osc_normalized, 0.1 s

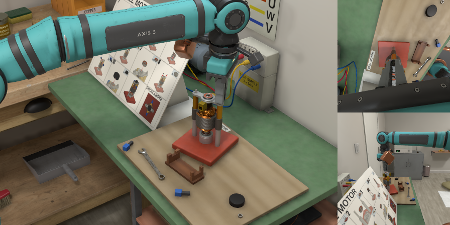R 712 -54 183, 0 0 -100, -72 -70 0, 9. Camera 175 -961 853, 33 76 -56, 92 -40 0

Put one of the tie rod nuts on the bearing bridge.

[0.000, 0.000, 0.003, 0.000, 0.001, -0.310, 1.00]
